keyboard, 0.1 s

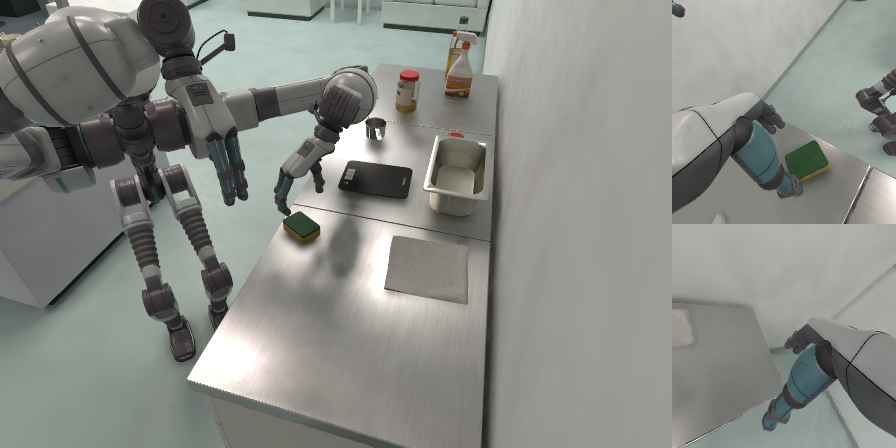R -203 437 649, 0 100 0, 47 0 -88, 119, tips 21 -14 152, 30 130 154, 6 130 155. L -91 679 891, 0 100 0, 73 0 68, 100, tips 21 2 153, 30 -119 154, 6 -118 154. Camera 805, 0 66 75, 100 0 0

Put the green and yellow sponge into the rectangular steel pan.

L> f2 x1 thumb 0 -2 0 index 0 1 0
